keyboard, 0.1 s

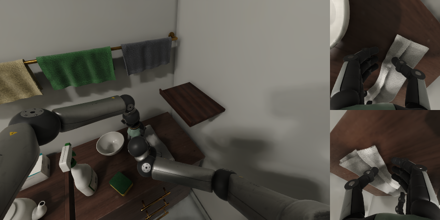R -70 666 359, 13 94 31, -99 15 -4, 30, tips 0 -25 145, 23 23 146, 0 23 146, -23 23 147. L -153 666 488, 1 98 19, 57 -16 81, 30, tips 0 25 145, 23 -23 147, 0 -23 146, -23 -22 147. Base. Head -8 42. Camera 707, 0 67 74, 100 0 0

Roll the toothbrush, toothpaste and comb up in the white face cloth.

R> a2 s2 q1 x1 L> a2 s1 k1 e1 x1
